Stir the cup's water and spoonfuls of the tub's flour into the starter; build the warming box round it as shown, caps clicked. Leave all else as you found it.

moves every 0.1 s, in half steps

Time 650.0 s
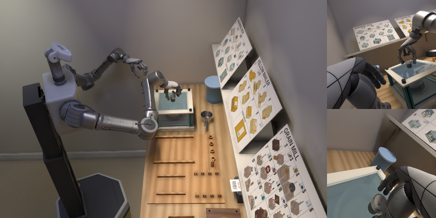C539 R496804664504600503587495548056t513515634i526587636m507587636r489543571e457787567 L441795721537583458411544509040t514477634i526421635m507421635r489457571e331819740

R498480497
R499460496t500499500i500501500m500502500
R497442490500496500500t499495500i500505500m500505500
R494430476502490499500t499492500i500508500m500508500e515460483
R491436446503484500500t498490500i500510500m500510500
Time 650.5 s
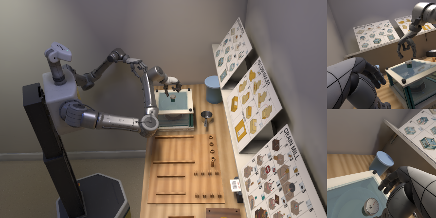C539 R495793662504600503586494551064t512511634i526591636m507591636r489543571e460781566 L441795721537583458411544509040t514477634i526421635m507421635r489457571e331819740

R488446416504482499500
R484460398504482499500
R485468395503484500500
R483472397503484500500
R483474397502484499500
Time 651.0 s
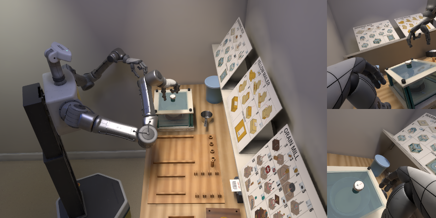C539 R491783637505600508576491564078t511504634i526598636m507598636r489543571e458779540 L441795720537583458411544509040t514477634i526421635m507421635r489457571e331819740

R483474397502484499500
R483474397503484500500
R482476395503484500500
R481476394502486499500
R479476398502486499500
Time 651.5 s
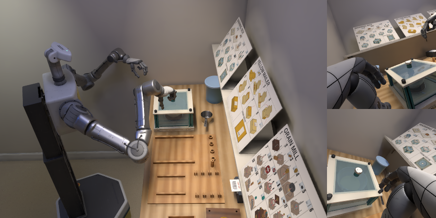C539 R487777612506599511567488573078t511504634i526598636m507598635r489543571e448777512 L441795720537583458411544509040t514477634i526421635m507421635r489457571e331819740

R475478403502486499500
R474484414502490496500
R473488430501494494500
R479492450500496497500
R485494468500496497500
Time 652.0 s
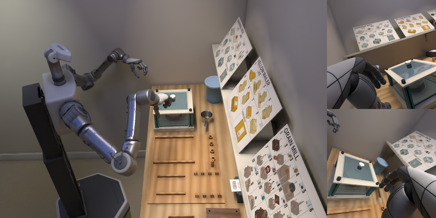C539 R481772590510599514559483579078t511504634i526598636m507598635r489543571e434773492 L441795720537583458411544509040t514477634i526421635m507421635r489457571e331819740

R491498485
hold
R499498498
hold
hold
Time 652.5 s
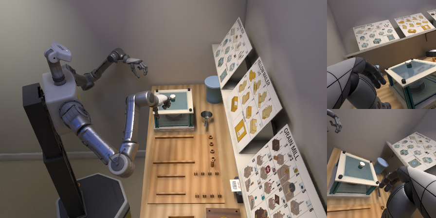C539 R480772587510598514558483580078t511504634i526598636m507598635r489543571e432773490 L441795720537583458411544509040t514477634i526421635m507421635r489457571e331819740

hold
hold
R497498500
hold
hold
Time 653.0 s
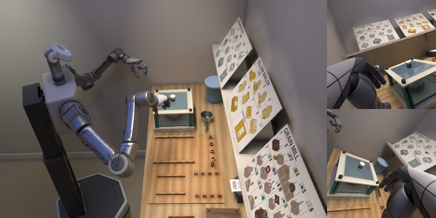C539 R480772587510599514558483580078t511504634i526598636m507598635r489543571e432773490 L441795720537583458411544509040t514477634i526421635m507421635r489457571e331819740

hold
hold
hold
hold
hold
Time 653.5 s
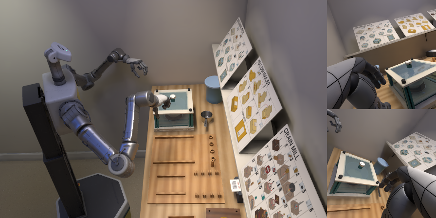C539 R480772587510599514558483580078t511504634i526598636m507598635r489543571e432773490 L441795720537583458411544509040t514477634i526421635m507421635r489457571e331819740

done
